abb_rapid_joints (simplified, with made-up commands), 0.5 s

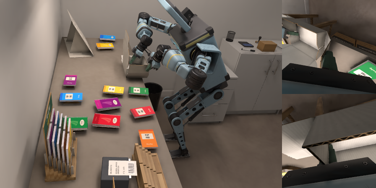R joints 135 33 -106 126 -118 79 -82, 496 -110 23, 50 0 -87, -1 100 0, 3. L joints 127 66 -81 138 89 -69 76, 426 182 107, 32 -40 -86, 3 91 -41, 0. Torso joints 311. Base. Camera 807 1686 882, -19 -82 -53, -98 17 10
T_ROB_R: MoveAbsJ [134.8,33.0,-106.2,126.0,-118.5,78.9,-82.4], v10, fine, tool0;
T_ROB_R: g_MoveTo 2.9;
T_ROB_L: MoveAbsJ [127.1,66.4,-80.6,137.8,89.1,-68.8,76.2], v10, fine, tool0;
T_ROB_L: g_MoveTo 0.0;
Set_torso [310.6];
Set_base [0.0,0.0,0.0];

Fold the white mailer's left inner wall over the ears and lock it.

T_ROB_R: MoveAbsJ [133.9,33.0,-106.9,126.4,-120.6,78.3,-82.0], v10, fine, tool0;
T_ROB_R: g_MoveTo 0.0;
T_ROB_L: MoveAbsJ [136.5,40.7,-86.3,129.2,82.6,-85.8,91.7], v300, fine, tool0;
T_ROB_L: g_MoveTo 55.7;
